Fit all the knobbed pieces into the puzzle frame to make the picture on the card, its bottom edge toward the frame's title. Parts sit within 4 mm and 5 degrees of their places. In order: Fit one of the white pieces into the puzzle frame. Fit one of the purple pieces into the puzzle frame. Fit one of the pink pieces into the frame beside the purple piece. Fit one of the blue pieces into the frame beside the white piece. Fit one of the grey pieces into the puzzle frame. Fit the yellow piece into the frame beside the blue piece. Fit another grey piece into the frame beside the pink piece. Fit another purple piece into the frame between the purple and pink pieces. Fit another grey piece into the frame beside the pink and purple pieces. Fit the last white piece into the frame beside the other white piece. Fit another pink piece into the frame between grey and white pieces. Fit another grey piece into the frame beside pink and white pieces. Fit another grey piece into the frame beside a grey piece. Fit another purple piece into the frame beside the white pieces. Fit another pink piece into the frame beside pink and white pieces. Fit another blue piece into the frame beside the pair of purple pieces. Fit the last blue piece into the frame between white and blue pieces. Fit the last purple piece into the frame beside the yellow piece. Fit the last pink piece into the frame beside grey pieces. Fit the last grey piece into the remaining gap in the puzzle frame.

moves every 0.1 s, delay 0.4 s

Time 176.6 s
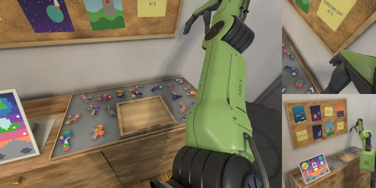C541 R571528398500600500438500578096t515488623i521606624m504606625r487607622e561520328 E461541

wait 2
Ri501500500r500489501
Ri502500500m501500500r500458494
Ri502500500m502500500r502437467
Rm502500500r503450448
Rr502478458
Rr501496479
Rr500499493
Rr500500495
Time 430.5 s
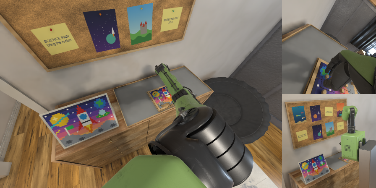C552 R562663402502600499596498527018t515531624i524563625m506563626r490540566e553606323 E460552

B500500498
B497500489
B491500472
R503500499 B485501454
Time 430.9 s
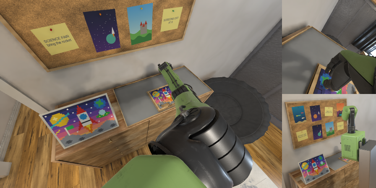C552 R567663405502600499596499529018t515531624i524563625m506563626r490540566e553603325 E460552

B482501443
R504499497 B482501443
B484501452
B490500468
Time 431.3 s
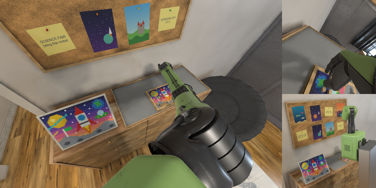C552 R567663405502600499596498529018t515531624i524563625m506563626r490540566e554603324 E460552

B496500487
R495500502
hold
hold
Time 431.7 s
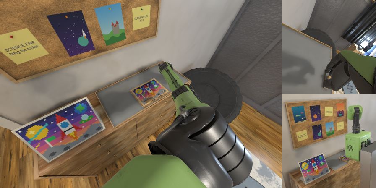C552 R566663405502600499596499529018t515531624i524563625m506563626r490540566e552603325 E460552

hold
hold
hold
hold
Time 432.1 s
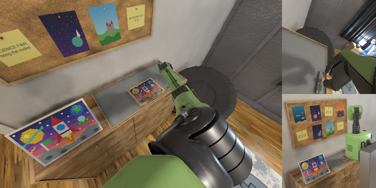C552 R567663405502600499596499529018t515531624i524563625m506563626r490540566e553603324 E460552

R499507501500500501500
R499513501501499502500
R499514500501499502500
R500513500t500502500i500498500m500498500
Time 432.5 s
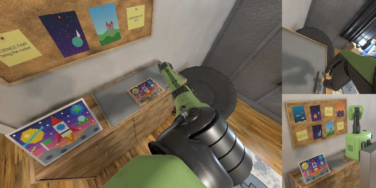C552 R566663405502600499596499529018t515531624i524563625m506563626r490540566e553603325 E460552

R500510500500500501500t501504499i500499500m500498499r500500499
R499507500500500501500t500504500i500497500m500496500r500500501
R499503500t500505500i500495500m500495500r500500501
R500501500
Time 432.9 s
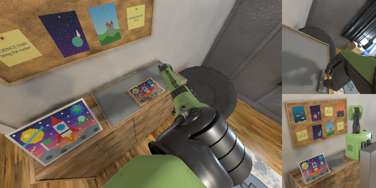C552 R566667405500600500596500530018t515531624i524563625m506563626r490540566e551604325 E460552

Rt500504500i500495500m500495500
Rt500501500i500495500m500495500
R500500500t500501499i500499499m500499499r500500499
Rt500504499r500500498
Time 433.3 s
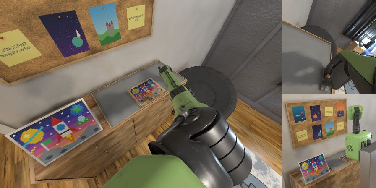C552 R566671405498600500595502530010t515535624i524560625m506559625r490540566e550604325 E460552

R500499500m500500499r500500497
R500490500500500499500
R500481500500500497500t500502499i499498500r500501498
R500476499499500497500
